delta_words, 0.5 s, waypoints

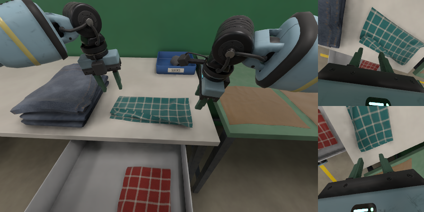R 134 275 339, -6 95 30, 15 -28 95, 46. L -171 263 396, 9 99 8, 98 -10 15, 46. Base. Head 0 42. Camera 1229, 0 67 74, 100 0 0

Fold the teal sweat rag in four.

R left 10 down 16 near 11 tipaway 5 tipright 3 open 3 L right 5 down 12 away 3 tipnear 1 cw 21 tipleft 2 close 3 B500500500 E499500
